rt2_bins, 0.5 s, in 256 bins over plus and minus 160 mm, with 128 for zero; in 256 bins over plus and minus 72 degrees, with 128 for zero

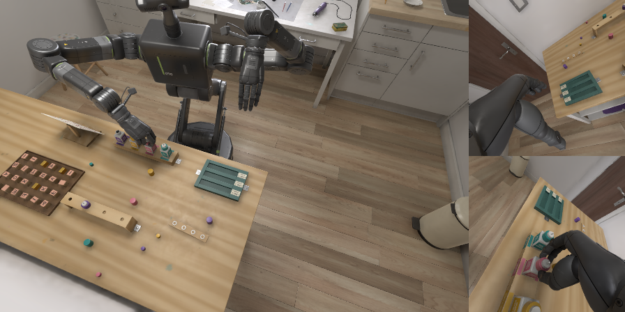R 448 -34 98, 1 0 -100, 31 95 0, 18, tips 14 30 124, 25 64 126, 7 63 125, -10 40 59, -21 40 53. L 349 352 336, 0 0 -100, -100 0 0, 96, tips 15 12 123, 21 -106 124, 4 -106 125, -13 -107 122, -28 -104 102. Base. Camera 973 409 901, -54 -7 -84, -17 98 2

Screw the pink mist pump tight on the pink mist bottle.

0 128 128 128 128 128 57 246 128 128 128 128 128 128 128 128 128 128 129 127 128 129 127 128 128 128 128 128 128 0 128 128 128 128 128 128 128 128 128 128 128 128 128 128 128 128 128 128
